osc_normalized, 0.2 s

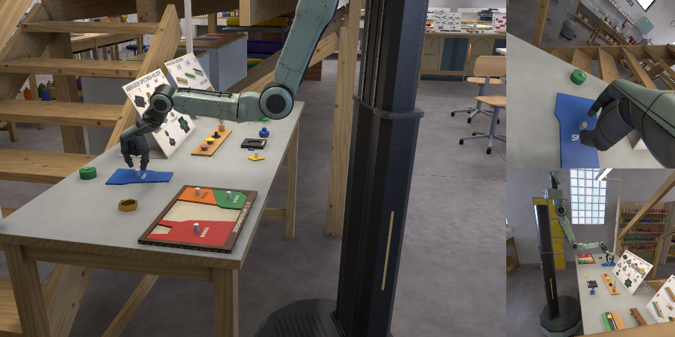R 640 -186 48, 0 0 -100, 77 -64 0, 20, tips 19 29 148, 20 83 150, 8 52 89, -13 48 79. Base. Camera 473 1267 585, -14 -92 -36, -99 15 0

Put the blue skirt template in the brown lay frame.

[0.000, 0.001, -0.093, 0.010, -0.009, 0.001, 0.89, 0.001, 0.042, 0.000, 0.002, -0.046, 0.001, 0.000, 0.000, 0.000, 0.000, 0.000, 0.000, 0.000, 0.000, 0.000]
